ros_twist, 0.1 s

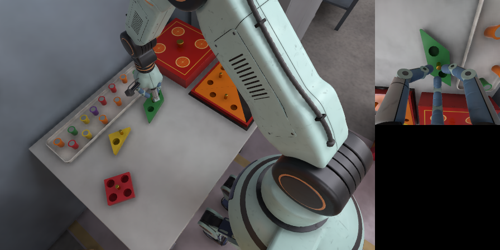R 489 -71 841, 0 0 -100, 90 -43 0, 20, tips 0 -18 147, 16 9 147, -16 9 146. Base. Camera 84 231 1514, 30 -37 -88, -79 -61 -1

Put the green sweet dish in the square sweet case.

twist: {linear: {x: -0.002, y: -0.001, z: -0.004}, angular: {x: -0.02, y: 0.03, z: -0.01}}
gripper: {position: 0.020}
thumb: {thumb_x: 0.000, thumb_y: 0.000, thumb_z: 0.000}
index: {index_x: 0.000, index_y: 0.000, index_z: 0.000}
middle: {middle_x: 0.000, middle_y: 0.000, middle_z: 0.000}
cmd_vel: {linear: {x: 0.000, y: 0.000}, angular: {z: 0.00}}
